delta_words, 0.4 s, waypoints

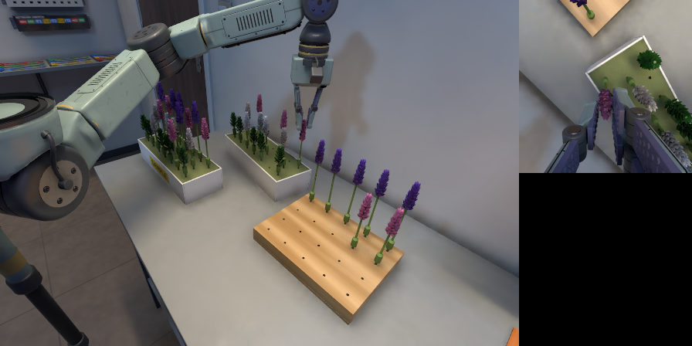R 117 256 607, 0 100 0, -100 0 3, 13. Base. Camera 461, 1 56 83, 100 -2 0

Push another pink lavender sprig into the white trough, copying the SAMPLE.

R down 2 open 15
